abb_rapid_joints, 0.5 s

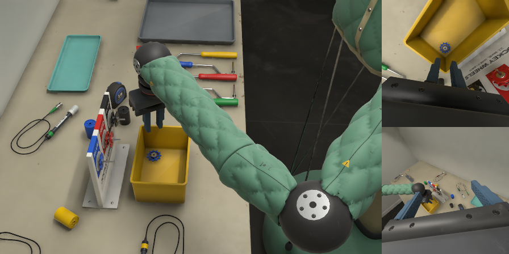R joints 41 71 -16 140 -109 57 30, 622 -269 1368, 74 53 -40, 57 -82 -3, 110. L joints 64 35 -79 108 66 -90 -4, 706 58 933, 5 -3 -100, 96 28 4, 23. Torso joints 789. Camera 782 883 1762, -15 -69 -71, -98 21 0
T_ROB_R: MoveAbsJ [40.6,70.9,-16.4,140.3,-108.9,56.8,29.9], vmax, fine, tool0;
T_ROB_R: g_MoveTo 110.0;
T_ROB_L: MoveAbsJ [63.5,35.3,-78.6,108.4,65.8,-89.8,-3.6], vmax, fine, tool0;
T_ROB_L: g_MoveTo 23.0;
Set_torso [789.2];

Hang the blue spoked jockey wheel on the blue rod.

T_ROB_L: MoveAbsJ [61.5,33.4,-76.4,105.9,65.8,-93.3,15.3], vmax, fine, tool0;
